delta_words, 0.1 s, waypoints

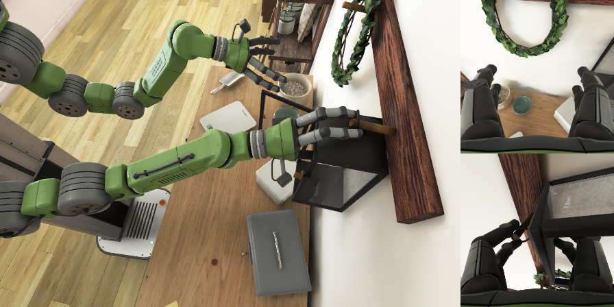R 202 369 228, 97 -22 -1, 22 97 8, 51, tips 18 -36 147, 18 31 146, -18 35 146, -18 -37 147. L 109 455 516, 94 34 0, 1 0 -100, 126, tips 18 74 147, 18 -74 147, -18 -74 147, -18 74 147. Camera 874, -4 89 46, 100 4 0

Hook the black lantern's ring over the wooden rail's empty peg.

R right 6 down 10 near 1 tipleft 2 close 2t500500500i500498500m500495500r500500500 L right 0 tipaway 0t500500500r500500500
